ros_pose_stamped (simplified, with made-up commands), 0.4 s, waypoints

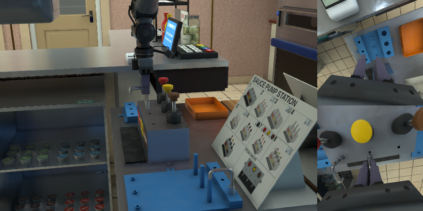R 372 -4 204, 0 0 -100, -1 -100 0, 9. L 416 384 275, 0 0 -100, 86 -51 0, 26. Base. Camera 217 -1286 561, 15 94 -31, 99 -16 -2
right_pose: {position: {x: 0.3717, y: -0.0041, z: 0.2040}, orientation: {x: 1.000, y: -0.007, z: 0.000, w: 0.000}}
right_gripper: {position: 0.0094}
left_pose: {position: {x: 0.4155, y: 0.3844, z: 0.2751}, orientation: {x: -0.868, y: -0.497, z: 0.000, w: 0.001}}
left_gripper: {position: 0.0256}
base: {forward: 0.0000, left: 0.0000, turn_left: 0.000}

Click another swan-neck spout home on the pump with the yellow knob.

right_pose: {position: {x: 0.3796, y: -0.0042, z: 0.1905}, orientation: {x: 1.000, y: -0.007, z: -0.002, w: 0.000}}
right_gripper: {position: 0.0064}
left_pose: {position: {x: 0.4157, y: 0.3844, z: 0.2752}, orientation: {x: -0.868, y: -0.497, z: 0.000, w: 0.001}}
base: {forward: 0.0001, left: 0.0000, turn_left: 0.000}
